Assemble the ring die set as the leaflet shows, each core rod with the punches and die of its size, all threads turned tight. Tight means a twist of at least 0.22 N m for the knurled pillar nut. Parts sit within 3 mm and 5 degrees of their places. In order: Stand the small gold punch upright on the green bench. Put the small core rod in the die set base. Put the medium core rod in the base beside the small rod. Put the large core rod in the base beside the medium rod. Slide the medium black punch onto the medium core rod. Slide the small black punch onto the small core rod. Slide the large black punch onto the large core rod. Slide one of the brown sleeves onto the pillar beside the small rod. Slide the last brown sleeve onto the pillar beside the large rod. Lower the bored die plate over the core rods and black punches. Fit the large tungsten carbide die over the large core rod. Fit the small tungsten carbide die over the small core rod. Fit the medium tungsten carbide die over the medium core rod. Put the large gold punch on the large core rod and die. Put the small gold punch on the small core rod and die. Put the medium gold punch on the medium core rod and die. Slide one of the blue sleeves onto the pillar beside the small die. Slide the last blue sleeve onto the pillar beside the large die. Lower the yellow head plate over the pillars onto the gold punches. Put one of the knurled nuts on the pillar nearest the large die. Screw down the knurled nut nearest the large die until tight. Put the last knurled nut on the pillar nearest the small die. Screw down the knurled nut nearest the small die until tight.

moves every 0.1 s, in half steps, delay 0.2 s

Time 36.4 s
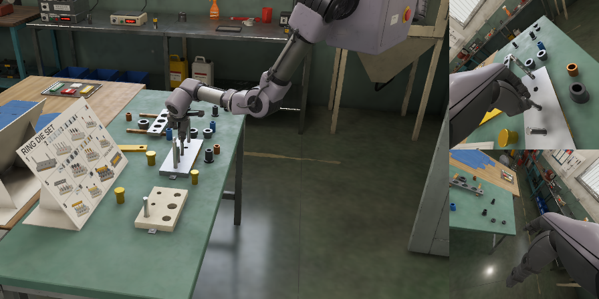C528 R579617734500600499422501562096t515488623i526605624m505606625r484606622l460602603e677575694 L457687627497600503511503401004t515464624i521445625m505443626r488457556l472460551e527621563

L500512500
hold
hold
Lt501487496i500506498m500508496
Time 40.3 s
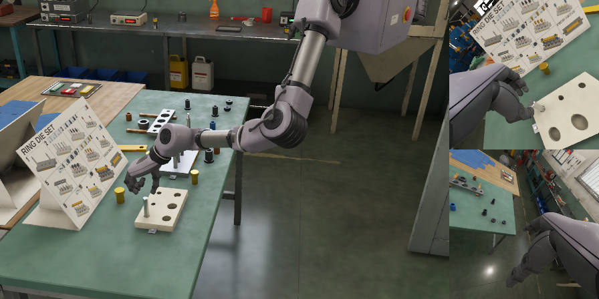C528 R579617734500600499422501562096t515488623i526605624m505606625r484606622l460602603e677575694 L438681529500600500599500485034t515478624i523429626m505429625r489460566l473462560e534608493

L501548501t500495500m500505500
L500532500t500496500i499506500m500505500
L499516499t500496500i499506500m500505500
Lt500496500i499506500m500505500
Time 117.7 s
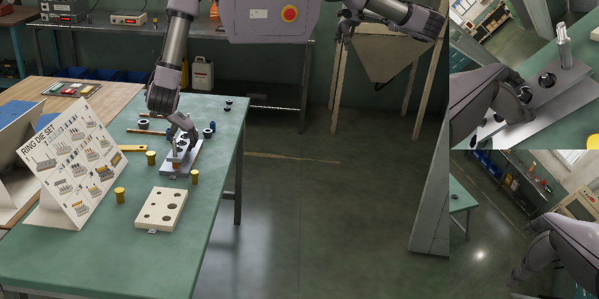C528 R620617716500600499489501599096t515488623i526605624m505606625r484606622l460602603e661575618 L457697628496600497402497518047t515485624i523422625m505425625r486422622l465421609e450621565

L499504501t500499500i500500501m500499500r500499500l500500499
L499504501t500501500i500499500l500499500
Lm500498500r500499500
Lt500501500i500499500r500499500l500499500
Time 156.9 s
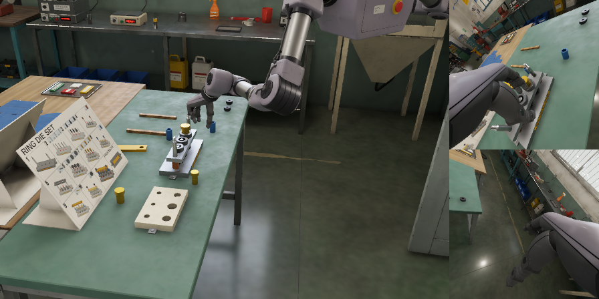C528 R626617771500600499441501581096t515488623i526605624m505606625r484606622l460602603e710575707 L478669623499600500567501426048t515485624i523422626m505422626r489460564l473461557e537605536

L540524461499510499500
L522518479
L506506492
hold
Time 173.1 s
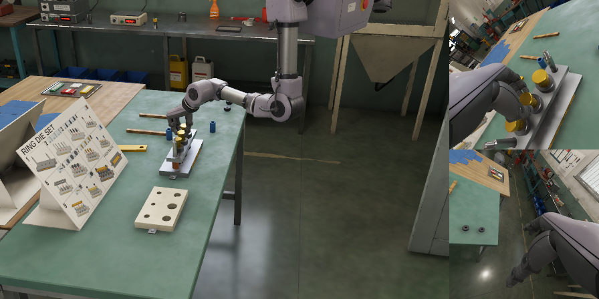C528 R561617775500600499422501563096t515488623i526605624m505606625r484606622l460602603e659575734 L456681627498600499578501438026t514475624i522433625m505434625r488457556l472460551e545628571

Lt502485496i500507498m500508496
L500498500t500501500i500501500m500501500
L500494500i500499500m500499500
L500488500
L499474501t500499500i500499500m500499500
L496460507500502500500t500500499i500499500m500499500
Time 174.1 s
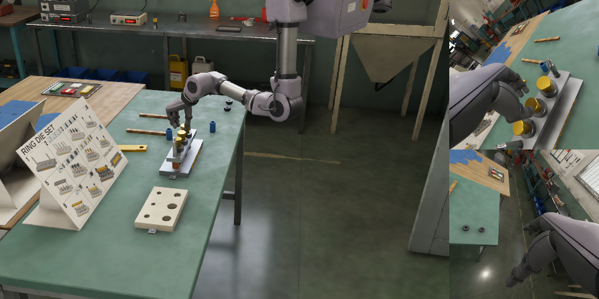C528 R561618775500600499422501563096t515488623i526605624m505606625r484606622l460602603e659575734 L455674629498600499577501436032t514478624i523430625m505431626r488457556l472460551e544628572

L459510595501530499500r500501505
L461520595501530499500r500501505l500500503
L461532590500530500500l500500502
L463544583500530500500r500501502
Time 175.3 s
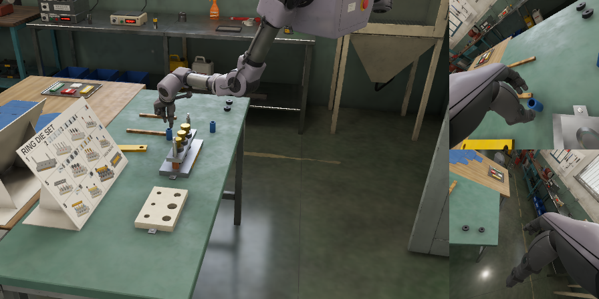C528 R561617775500600499422501563096t515488623i526605624m505606625r484606622l460602603e659575734 L439691669501600500536499407044t515483624i523424625m505423626r489460566l473462559e512622607

hold
L499524501t500497500i500503500m500504499
L499548501t500495500i500505500m500506499
L500548503
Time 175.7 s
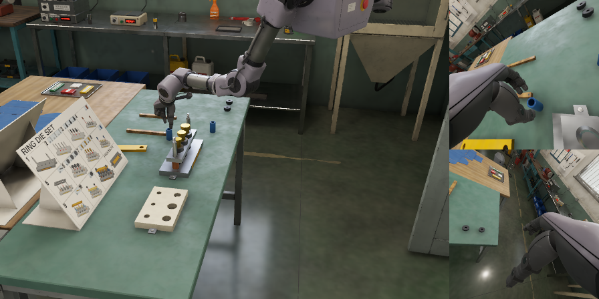C528 R561617775500600499422501563096t515488623i526605624m505606625r484606622l460602603e659575734 L439692669500600500536500407044t515483624i523424625m505423626r489460566l473462559e512622607

L500530500t500496500i500504500m500505500
L500514500t500497500i500504500m500504500
L500506500t500497500i500504500m500504500
Lt500497500i500504500m500504500
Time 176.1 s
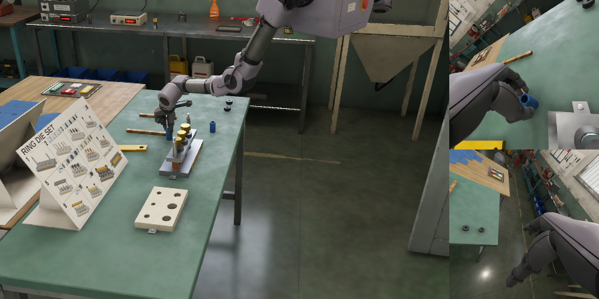C528 R561617775500600499422501563096t515488623i526605624m505606625r484606622l460602603e659575734 L438700669501600500536500407033t515478624i523429625m505430625r489460566l473462559e509620609

Lt500496500i500504500m500504500
Lt500496500i500504500m500504500
Lt500496500i500504500m500504500
Lt500496500i500504500m500505500
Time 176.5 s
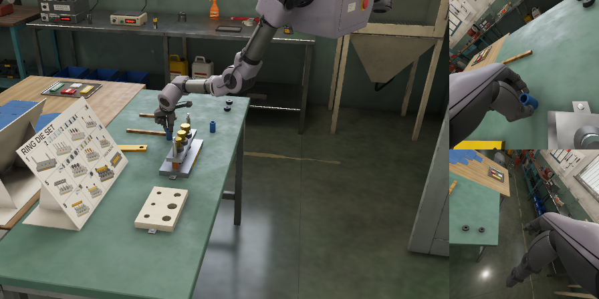C528 R561617775500600499422501563096t515488623i526605624m505606625r484606622l460602603e659575734 L438700669500600500536500407024t515474624i522434625m505435625r489460566l473462559e509620610

Lt500501500i500502500m500499500
Lt501490497i500504498m500504498r500500499l500500499
L501500499t502478493i499509497m500509496r500500497l500500497
L500494500t502475491i499511496m500512495
L500486500t501481494i499509497m500509496r500500497
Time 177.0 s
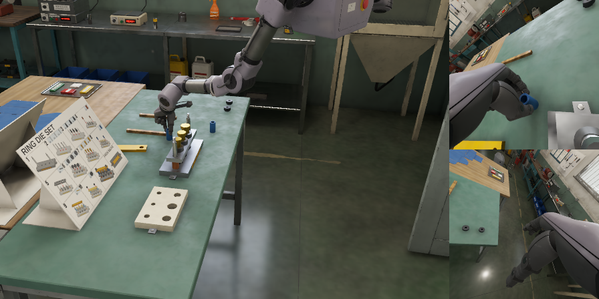C528 R561617775500600499422501563096t515488623i526605624m505606625r484606622l460602603e659575734 L438700669501600500536500407020t515472624i522437625m505437625r489460566l473462559e509620610

L499468499501498501500i499511497m500510496r500500497l500500498
L500452492501496501500r500500497l500500498
L503436475500488500500t503480494m500511496r500500497l500500498
L509426455499478499500t503477492i499512496m500512495r500499497l500499498
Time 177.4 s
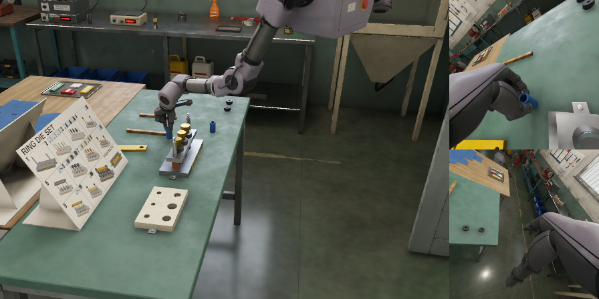C528 R561617775500600499422501563096t515488623i526605624m505606625r484606622l460602603e659575734 L439698669500600500537500407017t515470624i522437625m505437625r489460562l473462556e510621608

L514426437500470500500t504474490i499514495m500513494l500499498
L516432424500468500500t503473490m500514494r500499498l500499498
L519440415500470500500r500499498l500499498
L519442410499468499500
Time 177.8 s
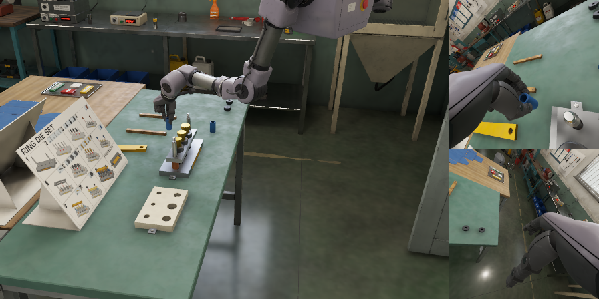C528 R561617775500600499422501563096t515488623i526605624m505606625r484606622l460602603e659575734 L440683661500600500549500413017t515470624i522438625m505438625r488459558l473461553e520626599

L519450407499468499500
L517452406500468500500r500499499l500499499
L520458403500468500500
L522460401499468499500
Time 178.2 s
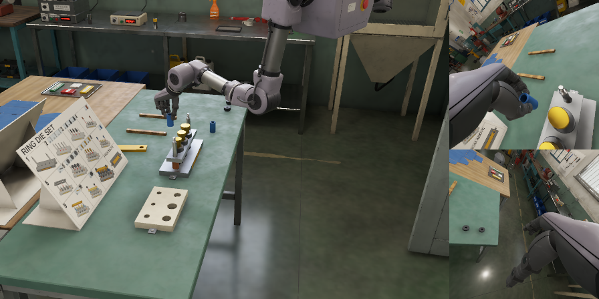C528 R561617775500600499422501563096t515488623i526605624m505606625r484606622l460602603e659575734 L444671643500600500568500427017t515470624i522438625m505438625r488458556l472460551e529629584

L522466401499470499500
L519468401500470500500
L517476408500472500500
L516484418500476500500
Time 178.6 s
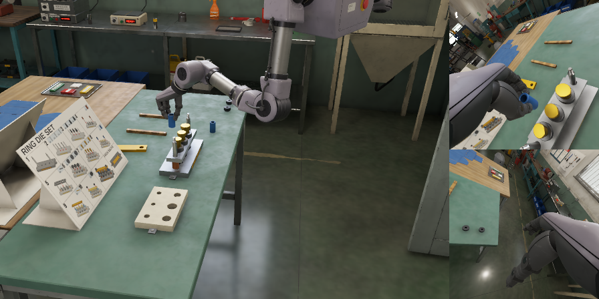C528 R561617775500600499422501563096t515488623i526605624m505606625r484606622l460602603e659575734 L449663622500600500583500444017t515470624i522438625m505438625r488457556l472460551e535626563

L513494435499484499500
L509504455499492499500
L506504477500496500500t504473490
hold
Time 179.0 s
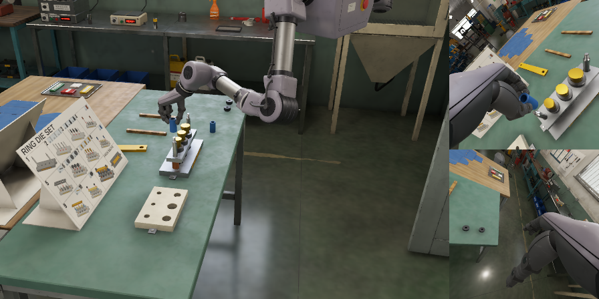C528 R561617775500600499422501563096t515488623i526605624m505606625r484606622l460602603e659575734 L452659605500600500591500458017t515470624i522438625m505438625r488457556l472460551e535618542

L500500500
hold
hold
hold
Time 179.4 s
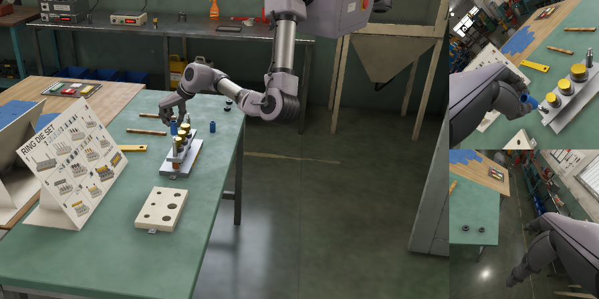C528 R561617775500600499422501563096t515488623i526605624m505606625r484606622l460602603e659575734 L453660603500600500592500460017t515470624i522438625m505438625r488457556l472460551e536615537

L500506500
L501516499501500501500
L501528499
L501534499501500501500
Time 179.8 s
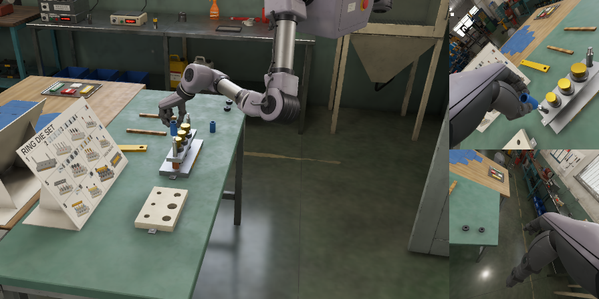C528 R561617775500600499422501563096t515488623i526605624m505606625r484606622l460602603e659575734 L453660602500600500592500460017t515470624i522438625m505438625r488457556l472460551e536615538

L500532500
L500524500
L499522501
L500528500
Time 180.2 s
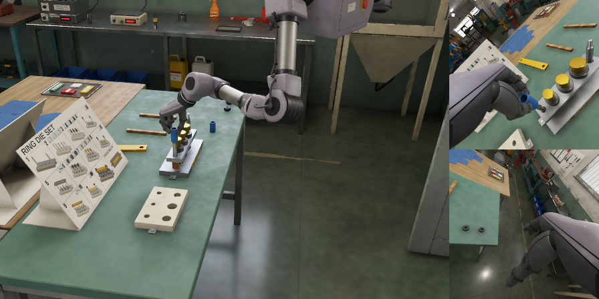C528 R561617775500600499422501563096t515488623i526605624m505606625r484606622l460602603e659575734 L453667602499600501592501460017t515470624i522438625m505438625r488457556l472460551e539617540

L500544500
L500558500
L501556501
L500544500
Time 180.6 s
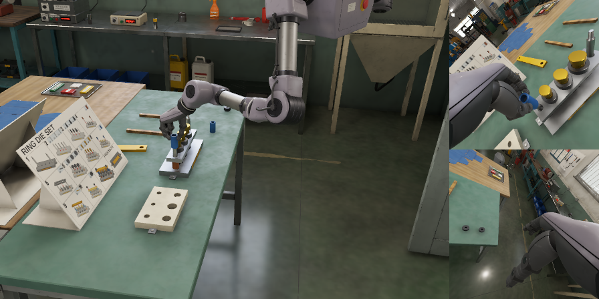C528 R561617775500600499422501563096t515488623i526605624m505606625r484606622l460602603e659575734 L453673602499600501592501460017t515470624i522438625m505438625r488457556l472460551e541619543

L499524499
L500508500
hold
hold
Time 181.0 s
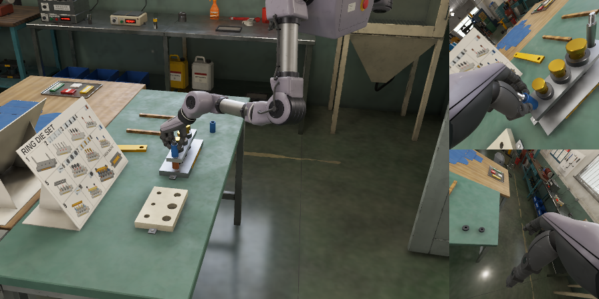C528 R561617775500600499422501563096t515488623i526605624m505606625r484606622l460602603e659575734 L453682602499600501592501460017t515470624i522438625m505438625r488457556l472460551e542621548

hold
Rr500499500
Rr502480500l502492504
Rr504448487l508464505
Rr505438457l512440485
Rr503459448l510447457
Rr500486463l505474455
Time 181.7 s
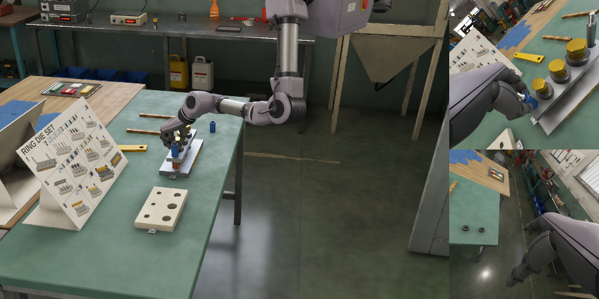C528 R561617775500600499422501563096t515488623i526605624m505606625r485593622l461597606e659575734 L453682602499600501592501460017t515470624i522438625m505438625r488457556l472460551e542621548

Rr500499484
Rr500500494l500501491 Lt505473489m500514493
R501500504t500501501i500499501m500498500l500501496 Lt504480493i499511496m500511495
R502506526t500505501i500495501m500495500 L500500500t501493498i500504499m500504499
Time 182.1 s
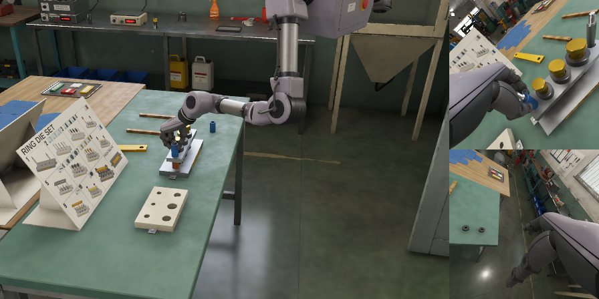C528 R561617775500600499422501563096t515488623i526605624m505606625r489540570l473537566e659575734 L453682602499600501592501460017t515470624i522438625m505438625r488457556l472460551e543621548

R506516547t500508501i499492501m500492500 L500498500t499500500i500499500m500499500
R519548543t500510501i499491500m500490500 L500494500t499500500
R532580527t500510501i500495499m500489500 L500488500t499500500i500499500m500499500
R537600504t500510500i500497498m500489500 L501466499t500500499i500499500m500499500
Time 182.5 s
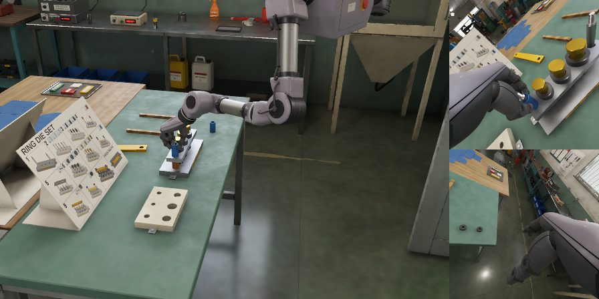C528 R561619780500600499422501563092t515493624i525598627m505601625r489540566l473538560e657579734 L453682602499600501592501460019t516471624i522437625m505437625r488457556l472460551e542621547

R531604486t500511500i500496499m500489500 L499440499t500502500i500497500m500497500
R532610475t500511500i499493500m500489500 L497412503499502501500t500506500i501494500m500493500r500501503l500501502
R527606471t500511500i499490500m500489500 L498400507500506500500t500507501i501493500m500493500r500502506l501502505
R525606468t500503500i499489500m500495500 L495394524500512500500t500505500r500503507l501502506
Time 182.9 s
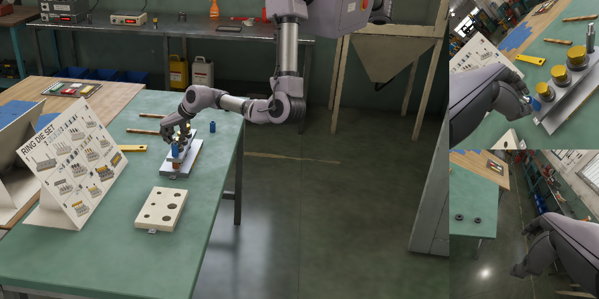C528 R568638782500600499422501563068t515506625i525591626m505587625r489540566l473538560e659587726 L453675603499600501592502460022t515472624i522435625m505435625r488457556l472460551e541619544

R522608462t500502500i499491500m500496500 L492392538499518499500r500501506l500502505
R519606462t500503500i500496500 L489400555499520499500r500500504l500501504
R516606462501500499500i500498500 L486406566499520499500r500500503
R513604462t500501500i500498500m500499500 L484416576500520497500
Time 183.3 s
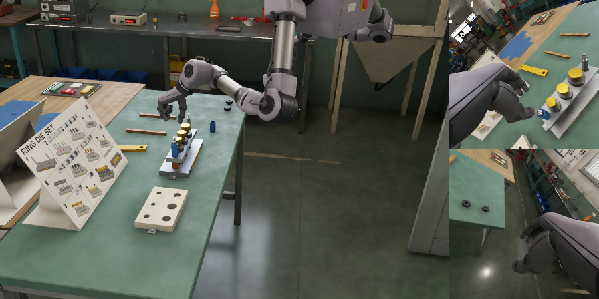C528 R573657776500600499422501563050t515514625i523580626m505578625r489540566l473538560e657602712 L452657605498600501589502455035t515479624i523428625m505428626r489460562l473462556e533616539

R511598462t500505499i500496499m500496499r500500499l500500499 L484428582500518497500r500500501l500500501
R506588466t500501500i500500499m500499500r500501500l500499500 L486452575499514499500
R506574472i500501500m500501500 L489472566499512499500
R503542483r500500501 L492490538
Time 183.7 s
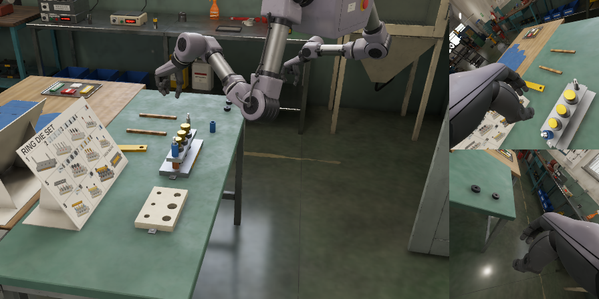C528 R576681767500600500422501563043t515517624i523575626m505575625r489540566l473538559e651614697 L449637621500600500581501442036t515479624i523428625m505428626r489460566l473463559e523623557

Rl500501500
hold
hold
L500500500
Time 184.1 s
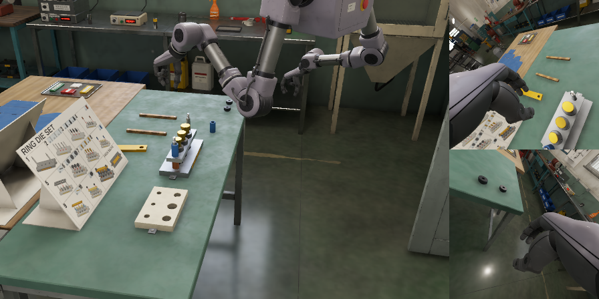C528 R577691763500600500422500563044t515517625i523576625m505576625r489540566l473537560e647618691 L447633630500600500578500437036t515479624i523428625m505428626r489460566l473463559e521627573

hold
B500501502
B500503510
B501508522
B502512535
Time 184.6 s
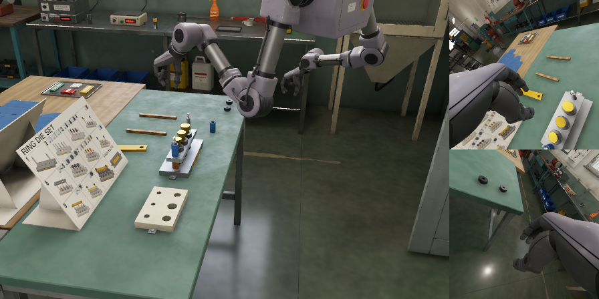C528 R576691763500600500422501562044t515517625i523576625m505576625r489540567l473538560e647618691 L447633629500600500578500438036t515479624i523428625m505428626r489460566l473463559e521627573

B503517546
B503520556
B503523565
B503525572
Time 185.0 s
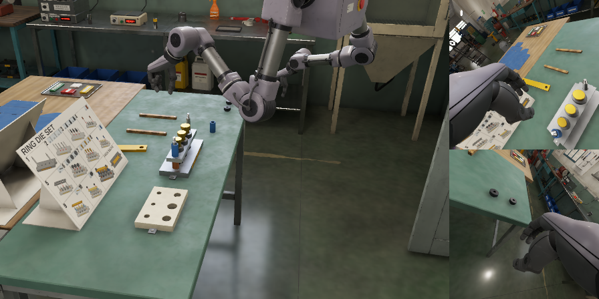C528 R561691759500600500417500555044t515517625i523576625m505576625r489540567l473538560e637618693 L444633615500600500583500445036t515479624i523428625m505428626r489460566l473463559e523627565

B503528578
B503528579
B503529582
B504529581
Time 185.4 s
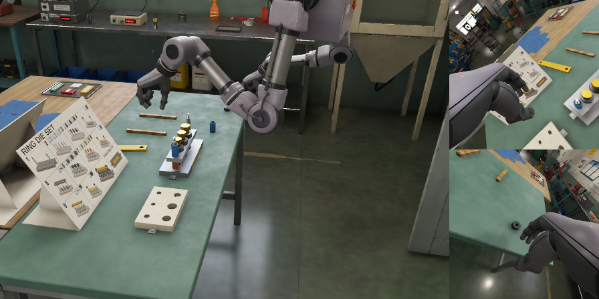C528 R522691742501600500406501535044t515517625i523576625m505576625r489540567l473538560e615618696 L441633575500600500594500465036t515479624i523428625m505428626r489460566l473463559e528627546

B504529581
B503527575
R501500501 B503524569
B503522562
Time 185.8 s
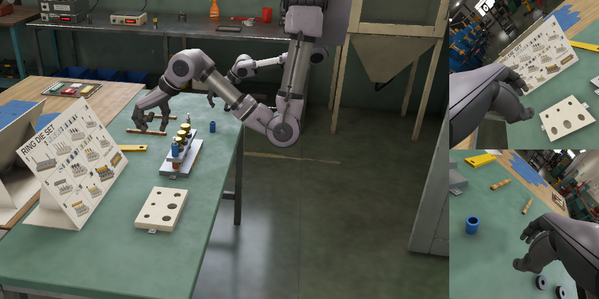C528 R486691716501600500401501512044t515517625i523576625m505576625r489540567l473538560e588618692 L447633534500600500599500488036t515479624i523428625m505428626r489460566l473463559e539626527

B503519555
B502516545
B502512534
B501508521
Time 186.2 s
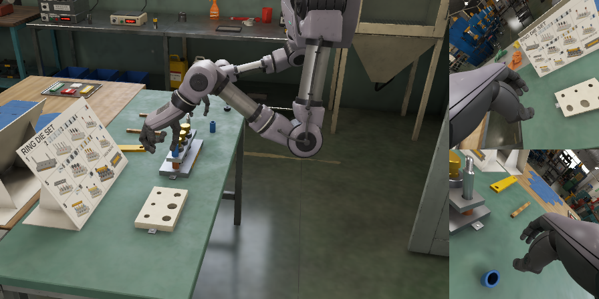C528 R466691692501600500400501495044t515517625i523576625m505576625r489540567l473538560e568618686 L458633506500600500600500505036t515479624i523428625m505428626r489460566l473463559e550627514

B500503508
hold
hold
hold
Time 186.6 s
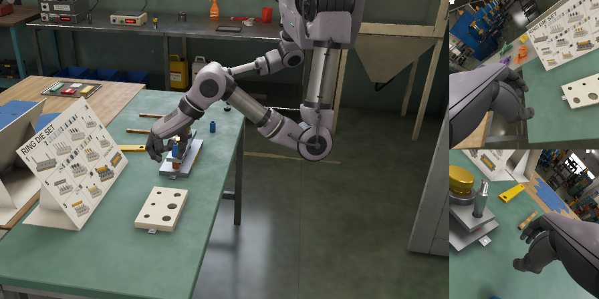C528 R461691684501600500401501490044t515517625i523576625m505576625r489540567l473538560e561618682 L463633498500600500599500510036t515479624i523428625m505428626r489460566l473463559e555627510

hold
hold
hold
R521488505
R545478509
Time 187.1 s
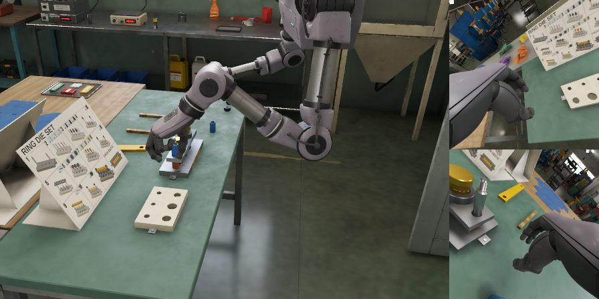C528 R461691684500600500401500490044t515517625i523576625m505576625r489540567l473538560e562618682 L463633499500600500599500510036t515479624i523428625m505428626r489460566l473463559e555627510

R570480516500498500500
R576492516
R575502514
R563510514
